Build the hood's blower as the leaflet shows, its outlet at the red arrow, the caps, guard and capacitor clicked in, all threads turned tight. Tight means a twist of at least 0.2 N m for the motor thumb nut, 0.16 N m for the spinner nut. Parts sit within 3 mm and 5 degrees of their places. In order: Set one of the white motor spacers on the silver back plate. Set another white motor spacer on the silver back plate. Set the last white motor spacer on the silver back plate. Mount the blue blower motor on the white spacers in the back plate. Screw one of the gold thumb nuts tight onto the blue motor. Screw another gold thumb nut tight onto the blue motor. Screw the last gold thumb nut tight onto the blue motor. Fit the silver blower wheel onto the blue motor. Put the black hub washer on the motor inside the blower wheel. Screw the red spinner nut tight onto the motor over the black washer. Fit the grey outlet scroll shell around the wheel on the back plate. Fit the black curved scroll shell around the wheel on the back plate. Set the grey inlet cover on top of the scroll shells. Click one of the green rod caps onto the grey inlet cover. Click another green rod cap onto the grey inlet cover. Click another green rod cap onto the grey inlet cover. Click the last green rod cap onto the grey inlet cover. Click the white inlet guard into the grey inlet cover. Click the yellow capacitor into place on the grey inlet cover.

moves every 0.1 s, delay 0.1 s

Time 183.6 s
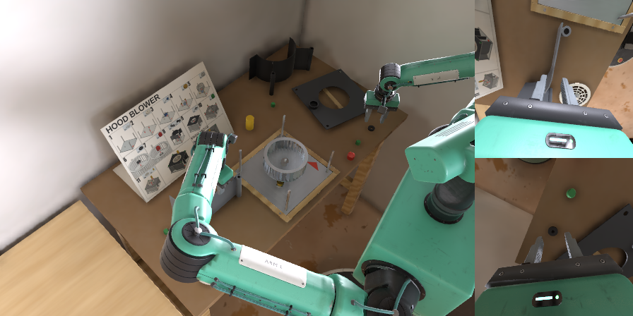C555 R628805511500600500401501513045e708711486 L483781424500600500571500430030e476696336

R504500488498495500500
R507501477495489499500
R509502468492484499500
R511503463490481499500
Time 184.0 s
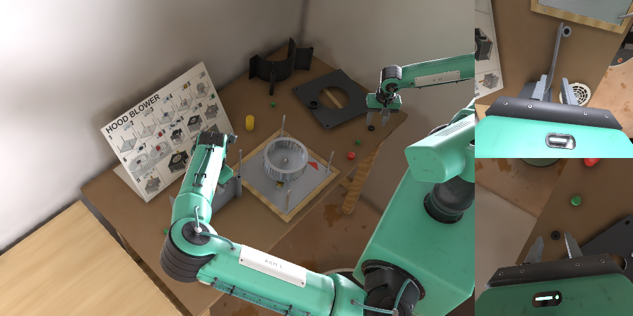C555 R629806504502600495400502502045e709710485 L483781424500600500571500430030e476696336

R510503466491483500500
R508502474493487500500
R505500485496493500500
hold
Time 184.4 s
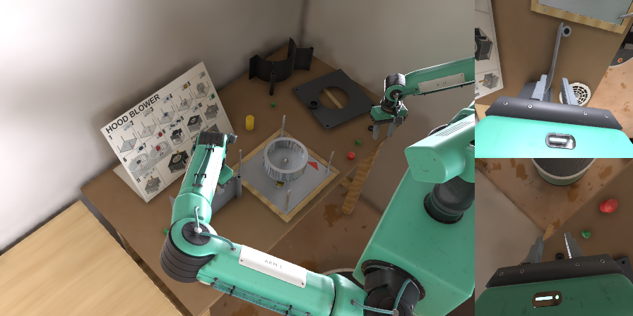C555 R633808493504599484402501480045e710708484 L483781424500600500571500430030e476696336

R500499498
hold
hold
hold
R498502509
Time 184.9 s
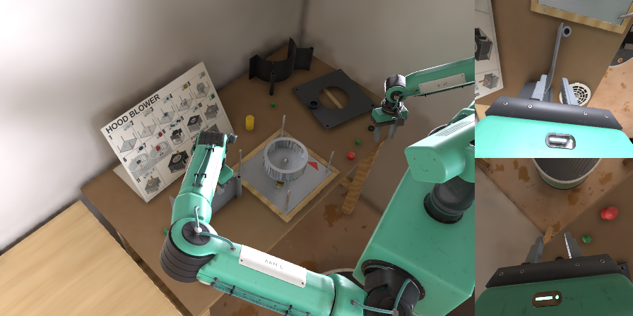C555 R633808491504598483402501479045e710708483 L483781424500600500571500430030e476696336

R495505520
R494507526
R493507529
R493508529
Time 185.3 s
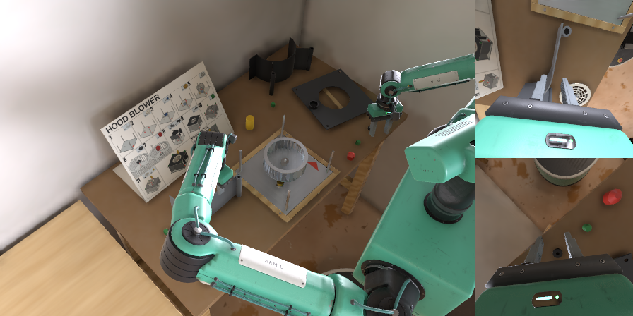C555 R631810501504598483402501479045e707711487 L483781424500600500571500430030e476696336

R494510525
R496512516
R498512507
R500507502
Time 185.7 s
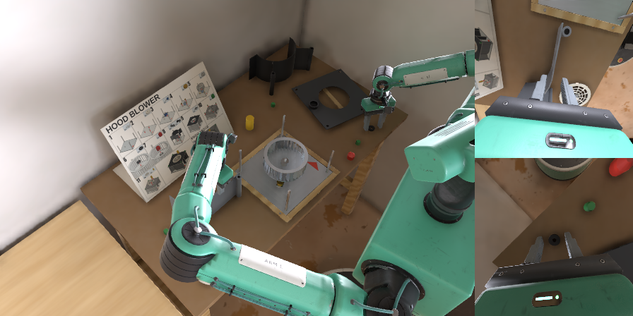C555 R629815510504598482402501479045e703715491 L483781424500600500571500430030e476696336

hold
hold
R500499499500500500460
R500499499500500500460
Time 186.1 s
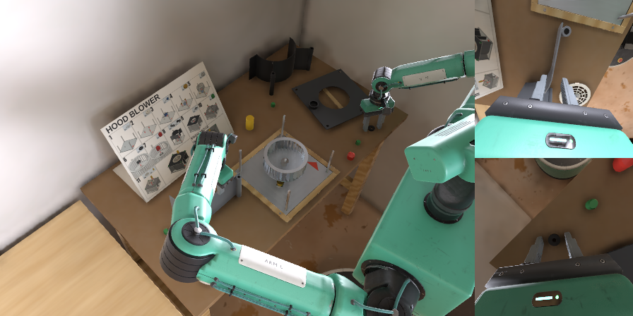C555 R629817511505598483402501479044e702716492 L483781424500600500571500430030e476696336

R500499499501500500460
R501499498501500500475
hold
R500499499
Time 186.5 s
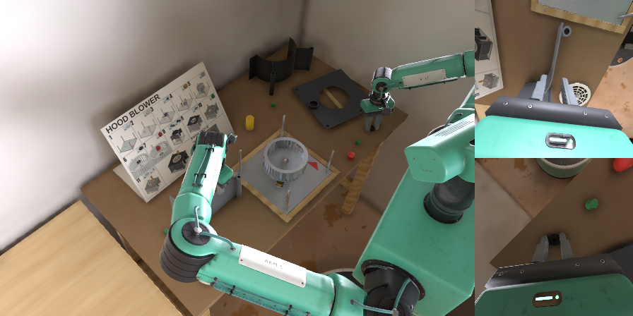C555 R629817511505598483402501479024e702716492 L483781424500600500571500430030e476696336

hold
hold
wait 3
R499487498
R496474496
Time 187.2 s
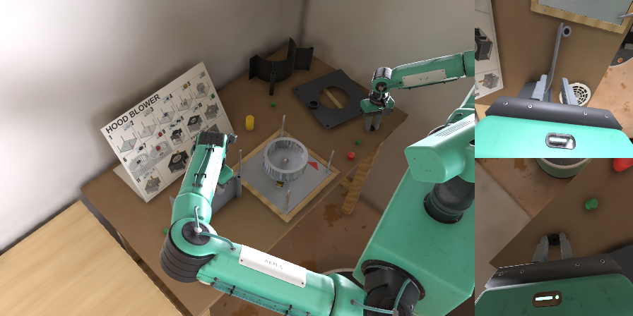C555 R629817511505598483402501479024e702716492 L483781424500600500571500430030e476696336

R486467490
R473467483
R464472478
R459478475
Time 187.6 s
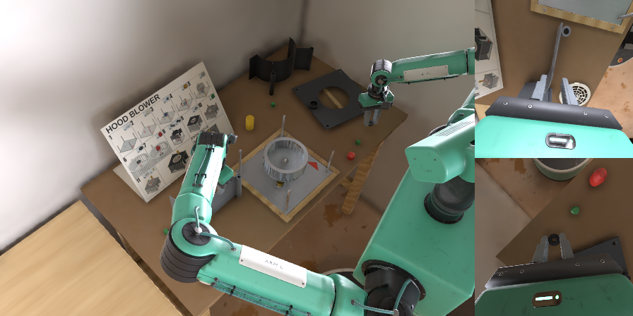C555 R620803506504599484402501479024e700717493 L483781424500600500571500430030e476696336

R458482473
R457484473
R457484473
R457485473
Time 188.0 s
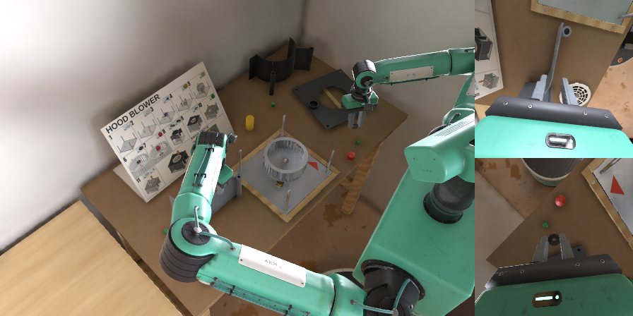C555 R603796497505599484402501479024e692724500 L483781424500600500571500430030e476696336

R456485473e455521520
R456485474e450518518
R457485474e449514516
R457485473e446514513
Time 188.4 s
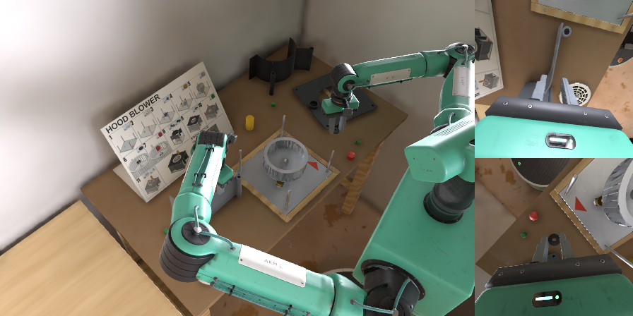C555 R584790486505599483402501479024e673733508 L483781424500600500571500430030e476696336

R457484473
R457485473
R457487473
R458489474
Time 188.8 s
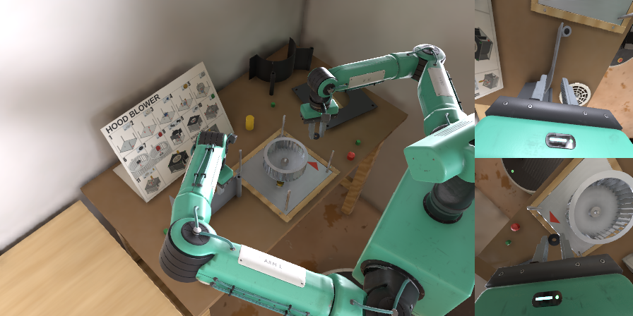C555 R562783473505599483402501479024e643739513 L483781424500600500571500430030e476696336

R461496475
R465505478
R474517483
R483525489
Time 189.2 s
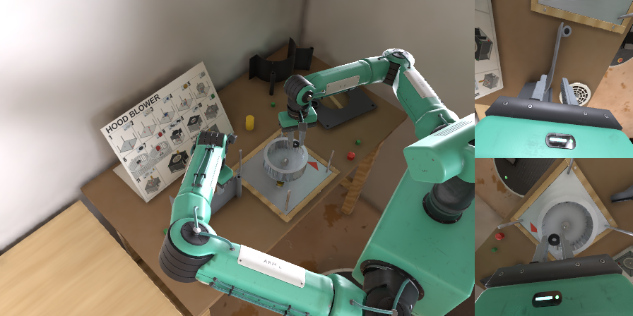C555 R547782465505598483402501479024e627742512 L483781424500600500571500430030e476696336

R492526494
R498521498
R501511499
hold
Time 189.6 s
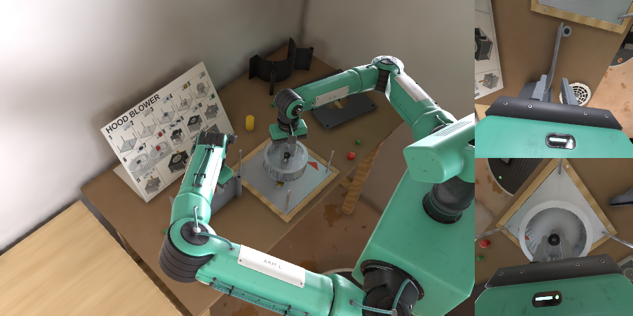C555 R542793462505598483402501479024e622747510 L483781424500600500571500430030e476696336

R501499499
hold
R501500499
R500503499
R498505498
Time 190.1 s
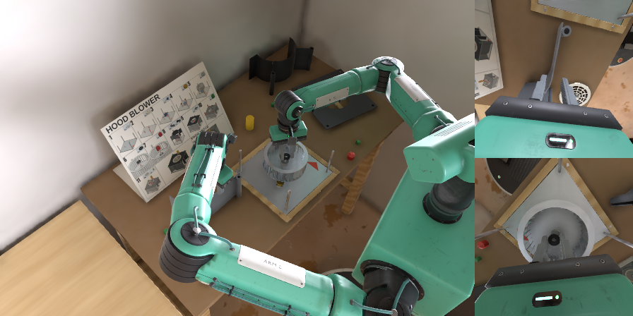C555 R542794462504599484402501479024e623748510 L483781424500600500571500430030e476696336

R499506498
R500506499
hold
R500500499
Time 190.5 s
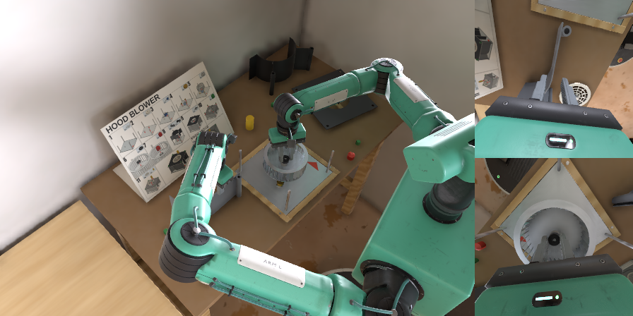C555 R541797462505599483402501479024e623749510 L483781424500600500571500430030e476696336

hold
hold
R501503499
R501506499
R500504499
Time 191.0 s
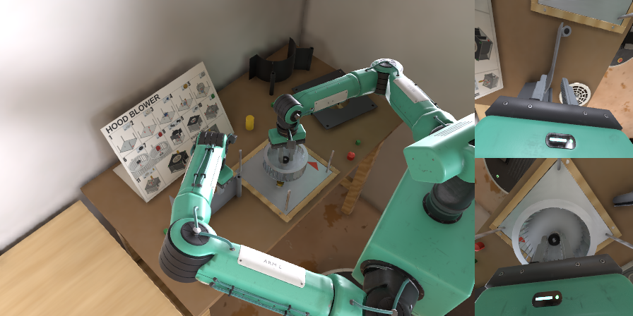C555 R541799462504599484402501479024e623750510 L483781424500600500571500430030e476696336

hold
hold
R501500499500500500511
hold
hold
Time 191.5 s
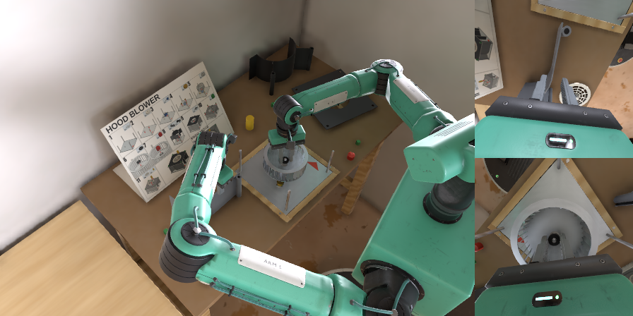C555 R541799462504599483402501479028e623750510 L483781424500600500571500430030e476696336

hold
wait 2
R500489499
R501477499500499500500e498488503
R507466501500495501500
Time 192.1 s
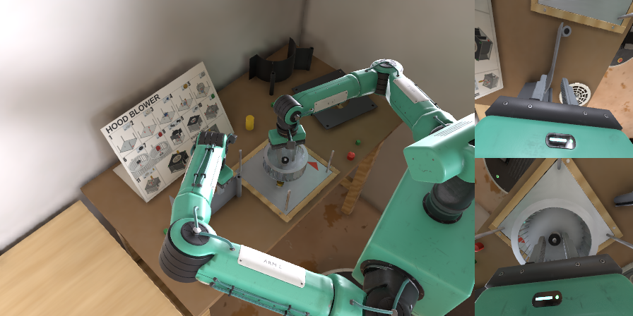C555 R541796462504598483402501478035e622747510 L483781424500600500571500430030e476696336

R516460503501488502500
R528465506502478504500
R539474509502470505500
R545484512502465505500
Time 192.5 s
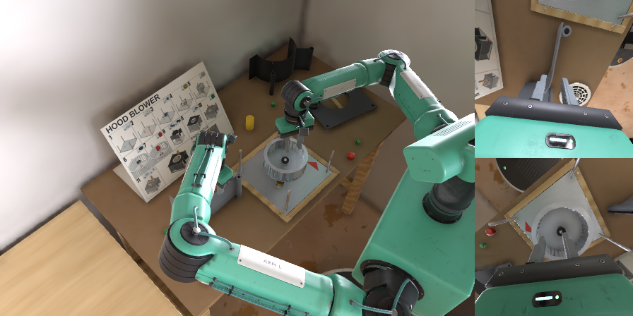C555 R548783464504599486408498461035e628741512 L483781424500600500571500430030e476696336

R547491513502462505500
R548495512502461505500
R548497512503461504503
R548498512503461503500
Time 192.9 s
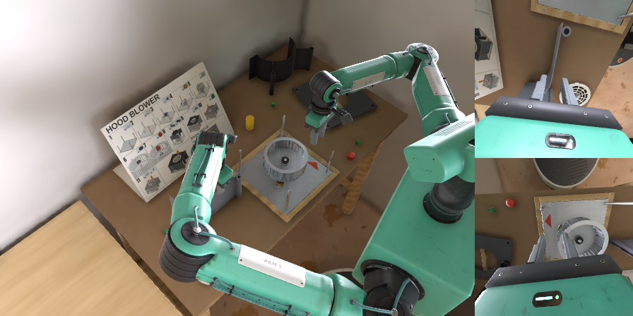C555 R571778470502600491450493414035e656735513 L483781424500600500571500430030e476696336

R548498512503461503500
R547504511503462503500
R545512511504463502504
R538524509503469501500
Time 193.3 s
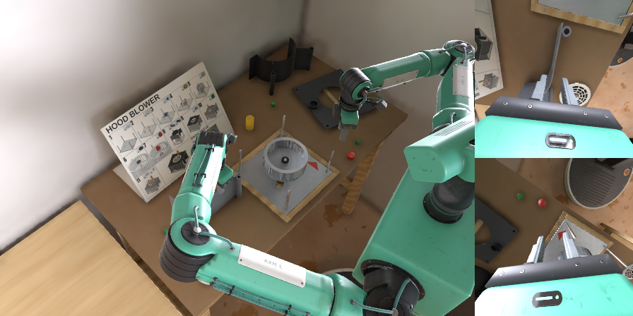C555 R589778474501600496499496400038e676730507 L483781424500600500571500430030e476696336

R529535507502476500503
R518542504501484500500
R509544502501492500500
R504538500
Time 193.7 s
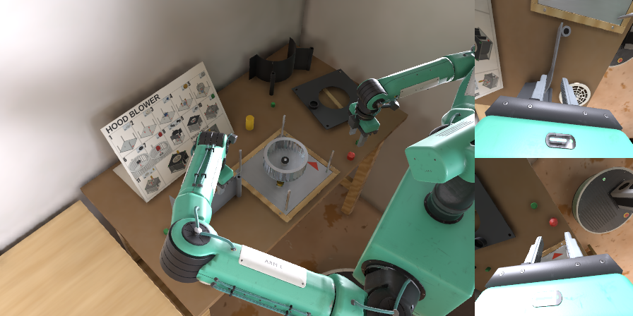C555 R603793478501600500536500407045e691724500 L483781424500600500571500430030e476696336

R501529498
R500515498
hold
R500499499
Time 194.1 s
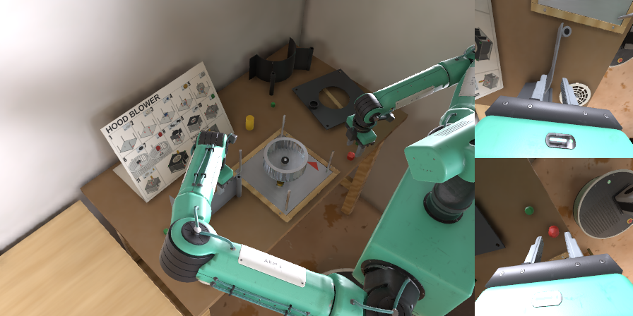C555 R604806478501600501538500408045e689727501 L483781424500600500571500430030e476696336

hold
hold
hold
R500506499
R500513499
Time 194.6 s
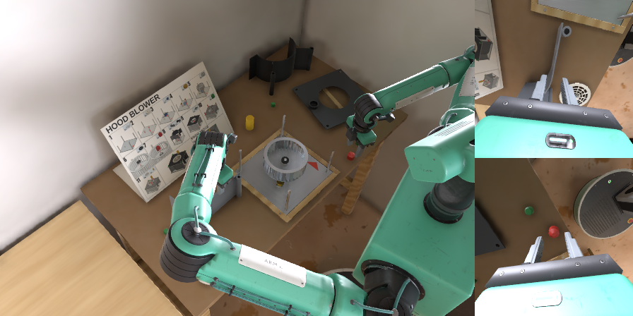C555 R603807478501600501538500407045e689727501 L483781424500600500571500430030e476696336

R500516499
R500516499
R500514499
R501512498
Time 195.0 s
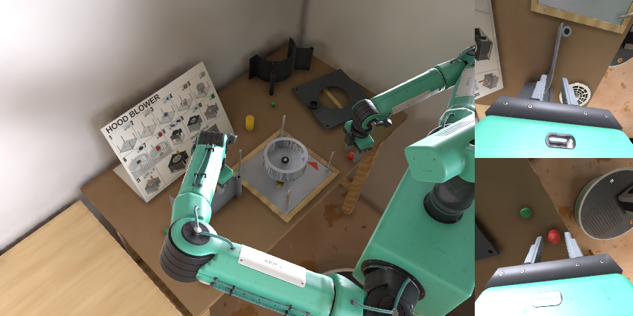C555 R603814478501600501538500408045e687729502 L483781424500600500571500430030e476696336

R501506498
R500501499500499501500
hold
R501499499500500500460
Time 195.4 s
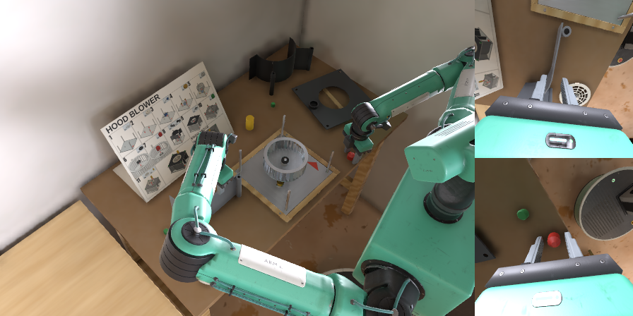C555 R603817478500600501539500408045e687730502 L483781424500600500571500430030e476696336

R501499499500500500460
R500499499500500500460
R500499498500500500475
hold
R500499499
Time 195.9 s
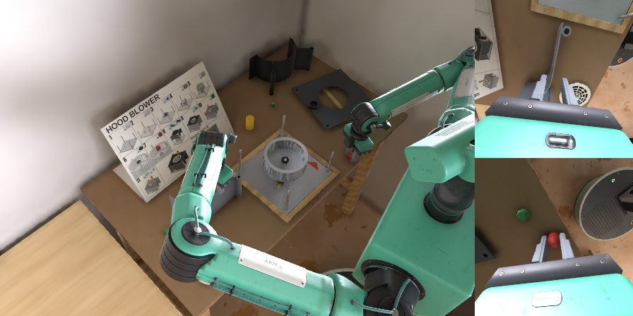C555 R603817478500600500539500408025e687730502 L483781424500600500571500430030e476696336

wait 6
R500499498
hold
hold
hold
R500485499
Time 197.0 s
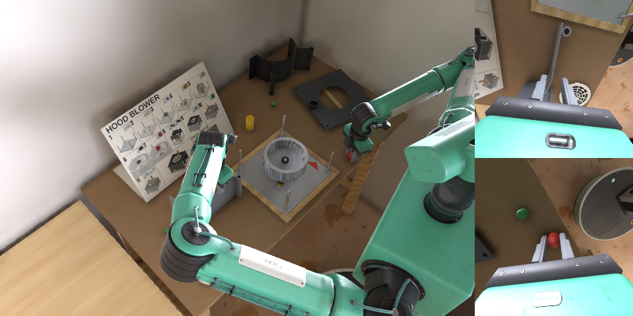C555 R603817478500600500539500408025e687730502 L483781424500600500571500430030e476696336

R498470499500498500500
R491458496500492500500
R483453494500485500500
R472457491500474500500e471509513
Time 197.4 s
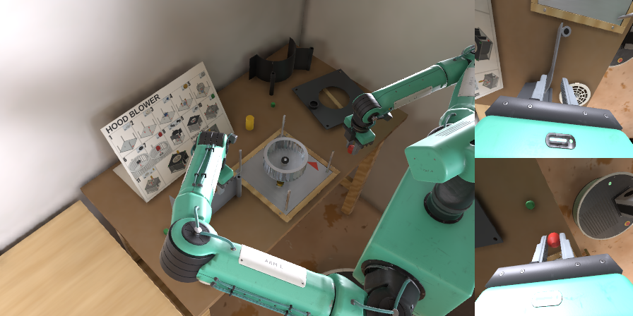C555 R600803477500600500546500411025e688728502 L483781424500600500571500430030e476696336

R462464489501465499500
R454473488501460499500
R452480487500458500500
R452484486500457500500
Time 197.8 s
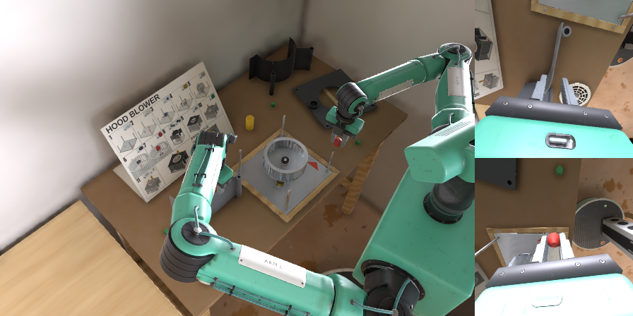C555 R583789473501600501585500447025e671733509 L483781424500600500571500430030e476696336

R452486485500457500500
R451486485500457501500e439506505
R451487486500457501500e441503501
R454493486500458500500e445502498
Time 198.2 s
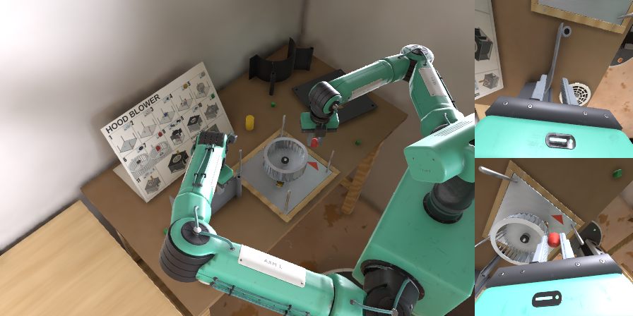C555 R559782467501600501598499519025e637739513 L483781424500600500571500430030e476696336

R456500486500460500500
R463511489500467501500
R473521492500475501500
R486525495500486501500
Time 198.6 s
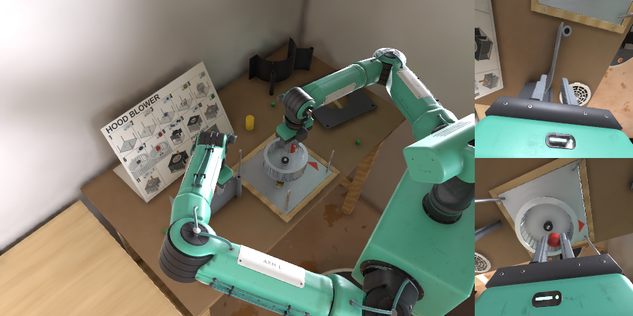C555 R543786463501600500579499561025e622740512 L483781424500600500571500430030e476696336

R496523498500495501500
R500513499
hold
hold
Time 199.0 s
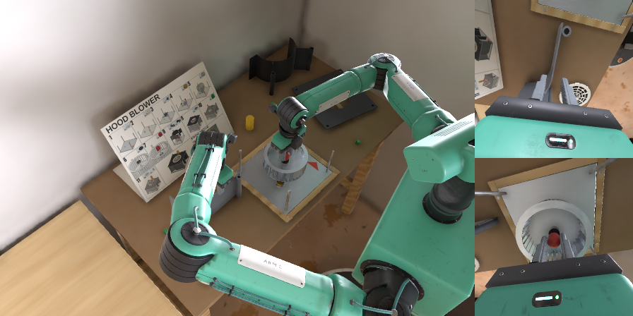C555 R541793463500600500574500568025e619745511 L483781424500600500571500430030e476696336

R501503499
R501506499
R501506499
R500504499
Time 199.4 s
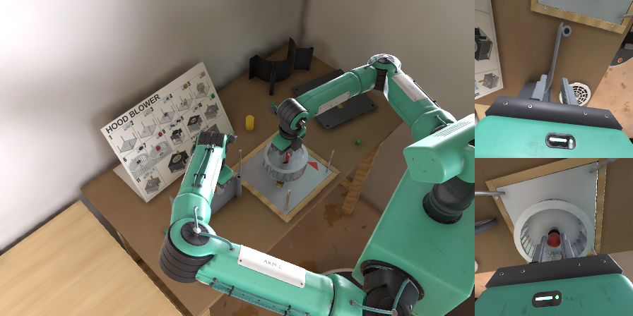C555 R541796463500600501574500567025e620746510 L483781424500600500571500430030e476696336

R501502498
hold
hold
R501501499500521500500
R501501499500542500500
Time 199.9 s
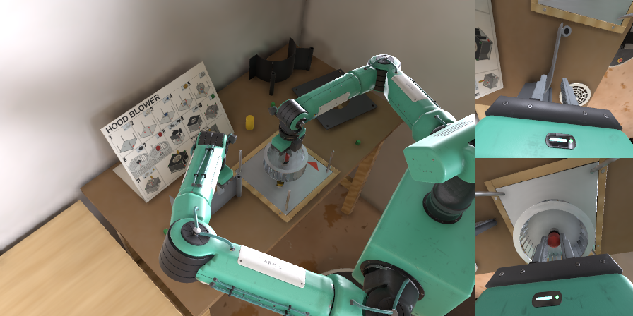C555 R541796463500600500574500567025e620746510 L483781424500600500571500430030e476696336

R501501498500550500500
R500501498499551500500
R500501498499551500500
R500501498500551500500
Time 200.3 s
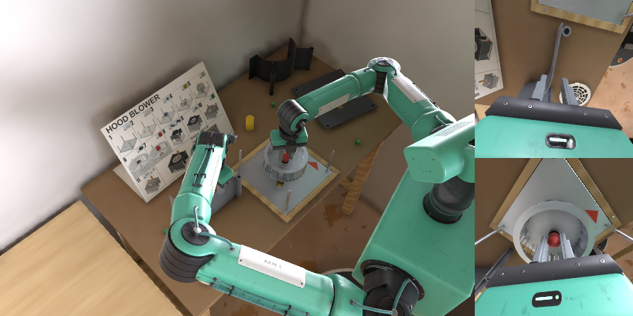C555 R541796463500600501600500505025e620748510 L483781424500600500571500430030e476696336

R500500498500551500500
R500500498499551500500
R500500499499551500500
R500500499500551500500
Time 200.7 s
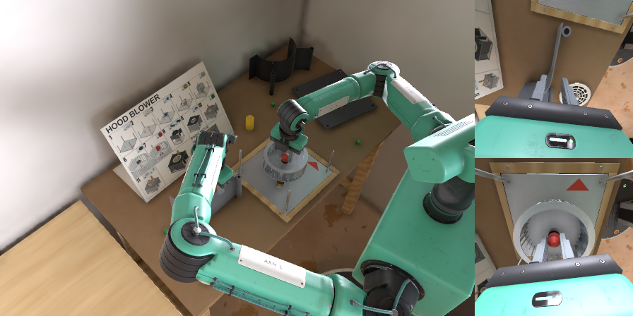C555 R541796463500600501576500434025e620752509 L483781424500600500571500430030e476696336

R499500499500551500500
R499500499500551500500e499506498
R499500499500551500500
R499500499500551500500
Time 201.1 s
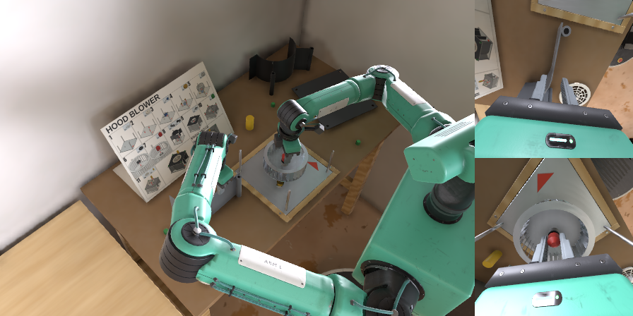C555 R541796463500600501500501400025e620755508 L483781424500600500571500430030e476696336

R499500499499552500500
R499500500499552500500
R499500500500551500500
R499500500500551501500e500497501
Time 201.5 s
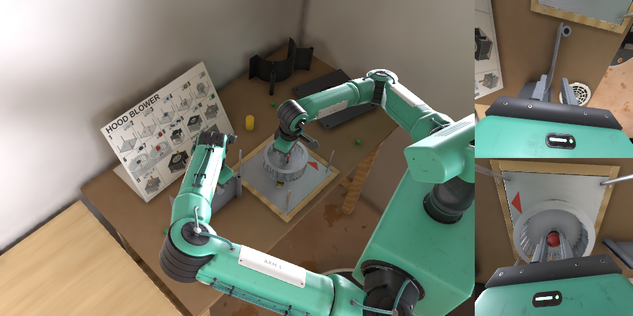C555 R541796462501600500437501422025e620758507 L483781424500600500571500430030e476696336

R499500500500551501500
R500500500500552500500e500501500
R500500500500551500500
R500500500500551500500
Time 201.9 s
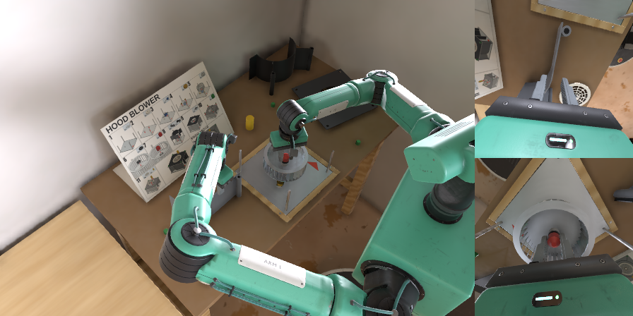C555 R541796462501600500400501497025e620759506 L483781424500600500571500430030e476696336

R500500500500551500500
R500500500500548500500
R500500500500530500500
R501500500500511500500
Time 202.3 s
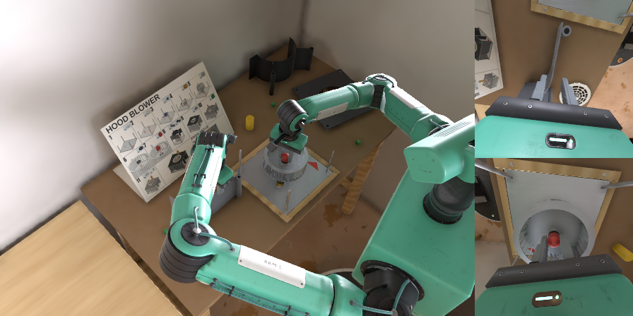C555 R541796462500600500422500562025e620763505 L483781424500600500571500430030e476696336

hold
hold
R501500500500501500510
hold
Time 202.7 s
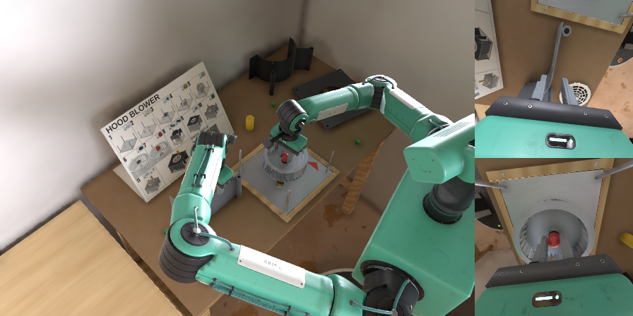C555 R541796462500600500424500565025e620763505 L483781424500600500571500430030e476696336

hold
hold
R500498499500487500500
R500498499500466500500
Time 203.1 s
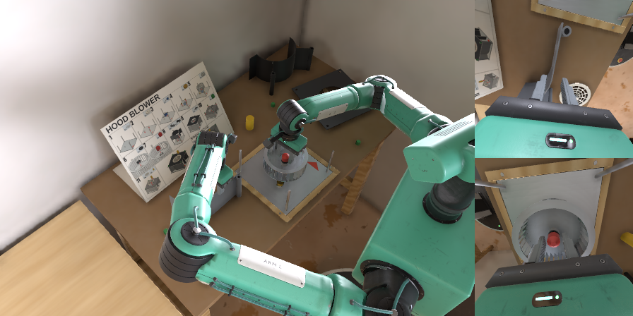C555 R541797463500600500423500564035e620763505 L483781424500600500571500430030e476696336

R500499499501451500500
R501499499501447500500
R501499499500446500500
R501499499500446500500
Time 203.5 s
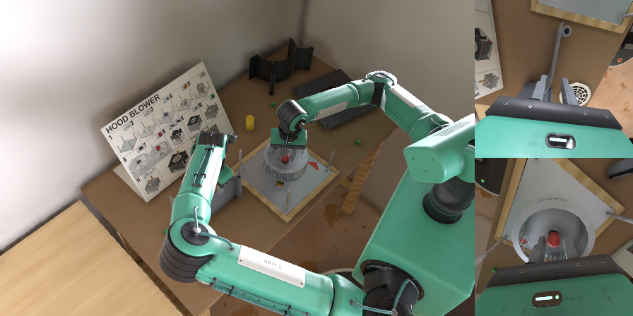C555 R541796463501600501400501497035e620759506 L483781424500600500571500430030e476696336

R500499499500446501500
R500499499500446501500
R501499499500446500500
R501499499500447500500
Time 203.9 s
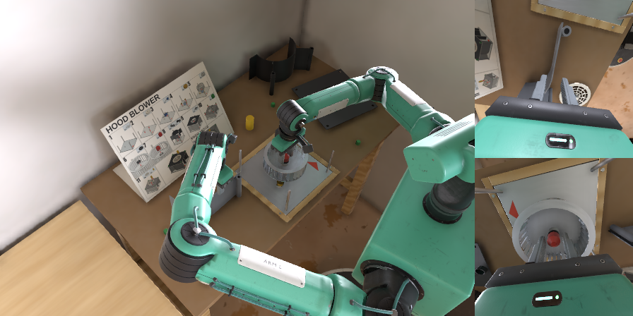C555 R541796463500600501442501418035e620755508 L483781424500600500571500430030e476696336

R500499499500447500500
R500498499500446500500e498489503
R501499499500446500500
R500499499500446501500
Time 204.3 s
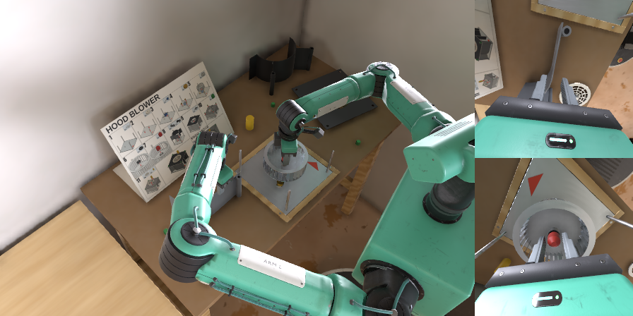C555 R541796463501600500520500402035e620750509 L483781424500600500571500430030e476696336

R501499499500447501500
R501499499500446500500
R500499499500446500500
R500499499500447500500
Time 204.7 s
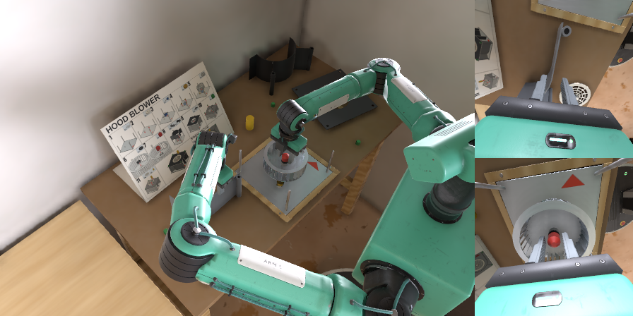C555 R541796463500600500580500439035e620749510 L483781424500600500571500430030e476696336

R501499499500446500500
R501499499500446500500
R501499499500446500500
R500499499500447500500
